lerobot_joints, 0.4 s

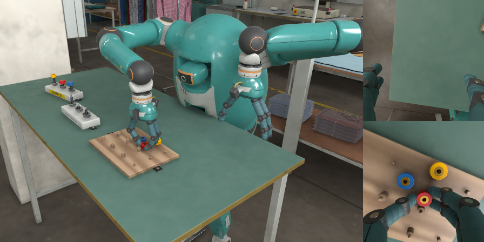R joints 112 21 -82 74 95 -83 -31, 488 91 28, -1 1 -100, -29 96 1, 17, tips 0 -18 145, 12 16 147, -12 16 147. L joints 86 110 -56 128 -70 87 -48, 352 361 139, 0 0 -100, 0 -100 0, 126, tips 0 75 145, 12 -74 147, -12 -74 147. Torso joints 428. Camera 1068 763 531, -67 -60 -43, -67 74 2
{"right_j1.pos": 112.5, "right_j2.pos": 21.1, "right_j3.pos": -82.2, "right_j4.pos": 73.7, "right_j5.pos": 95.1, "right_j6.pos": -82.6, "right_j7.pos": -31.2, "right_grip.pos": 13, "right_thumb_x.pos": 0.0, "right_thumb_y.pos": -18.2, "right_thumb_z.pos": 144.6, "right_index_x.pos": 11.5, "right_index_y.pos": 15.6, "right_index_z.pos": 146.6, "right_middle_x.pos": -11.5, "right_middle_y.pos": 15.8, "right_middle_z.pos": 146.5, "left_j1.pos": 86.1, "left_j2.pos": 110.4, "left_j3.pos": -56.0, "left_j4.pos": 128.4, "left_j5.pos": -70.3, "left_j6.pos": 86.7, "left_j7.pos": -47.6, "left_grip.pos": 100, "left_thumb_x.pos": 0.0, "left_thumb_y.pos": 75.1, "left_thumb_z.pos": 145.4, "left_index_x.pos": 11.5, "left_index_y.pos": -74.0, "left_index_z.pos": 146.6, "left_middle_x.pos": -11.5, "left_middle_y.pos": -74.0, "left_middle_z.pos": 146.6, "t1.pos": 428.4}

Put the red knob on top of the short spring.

{"right_j1.pos": 112.9, "right_j2.pos": 21.5, "right_j3.pos": -81.7, "right_j4.pos": 74.1, "right_j5.pos": 95.4, "right_j6.pos": -83.3, "right_j7.pos": -33.2, "right_grip.pos": 2, "right_thumb_x.pos": 0.0, "right_thumb_y.pos": -12.2, "right_thumb_z.pos": 143.7, "right_index_x.pos": 11.5, "right_index_y.pos": 10.6, "right_index_z.pos": 144.6, "right_middle_x.pos": -11.5, "right_middle_y.pos": 12.5, "right_middle_z.pos": 145.1, "left_j1.pos": 86.1, "left_j2.pos": 110.4, "left_j3.pos": -56.0, "left_j4.pos": 128.4, "left_j5.pos": -70.3, "left_j6.pos": 86.7, "left_j7.pos": -47.5, "left_grip.pos": 100, "left_thumb_x.pos": 0.0, "left_thumb_y.pos": 75.1, "left_thumb_z.pos": 145.4, "left_index_x.pos": 11.5, "left_index_y.pos": -74.0, "left_index_z.pos": 146.6, "left_middle_x.pos": -11.5, "left_middle_y.pos": -74.0, "left_middle_z.pos": 146.6, "t1.pos": 428.4}
